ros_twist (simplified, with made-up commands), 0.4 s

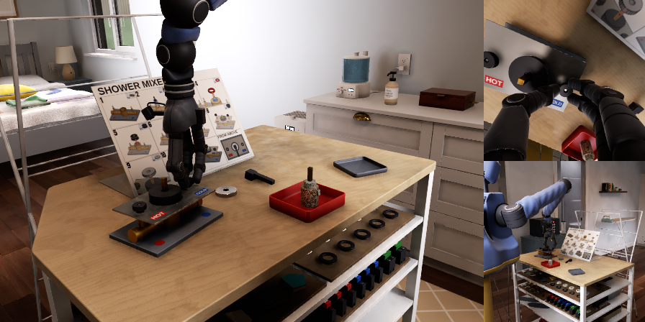R 780 42 91, 1 -2 -100, 27 -96 2, 12, tips 0 -19 176, 15 16 177, -15 16 177. Camera 233 694 420, 50 -80 -33, -85 -52 -4

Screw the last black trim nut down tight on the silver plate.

twist: {linear: {x: 0.004, y: -0.002, z: 0.000}, angular: {x: 0.01, y: 0.01, z: -1.98}}
gripper: {position: 0.000}
thumb: {thumb_x: 0.000, thumb_y: 0.000, thumb_z: 0.000}
index: {index_x: 0.000, index_y: 0.000, index_z: 0.000}
middle: {middle_x: 0.000, middle_y: 0.000, middle_z: 0.000}
